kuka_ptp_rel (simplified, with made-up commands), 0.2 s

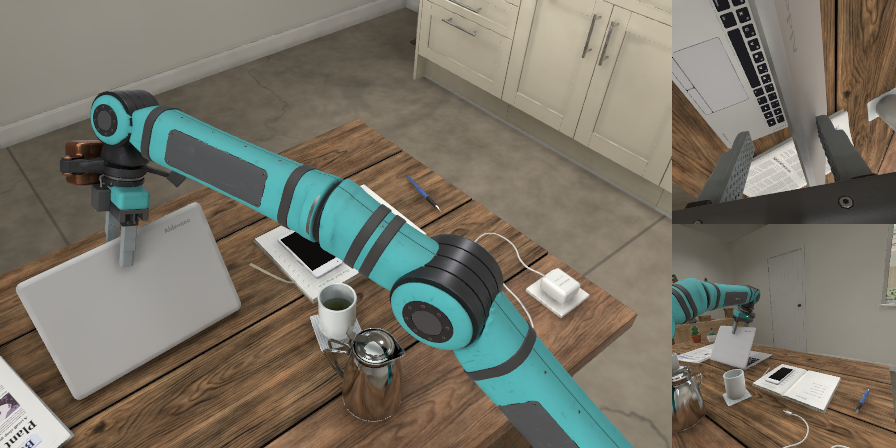R joints -21 43 43 25 97 -64, 934 444 169, -21 38 -90, -98 -1 22, 58. Camera 140 590 895, 59 -44 -68, -61 -80 -1

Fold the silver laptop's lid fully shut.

PTP_REL {A1 0.12, A2 0.48, A3 0.78, A4 -2.25, A5 -6.52, A6 -2.80}
GRIP(67.3)
